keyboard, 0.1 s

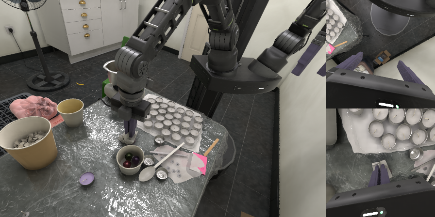R -48 444 377, 0 100 0, 93 0 -36, 4. L 520 173 483, 0 100 0, 97 0 24, 110. Camera 460, 10 64 76, 99 -15 0

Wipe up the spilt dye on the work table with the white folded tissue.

R> a7 s1 x4
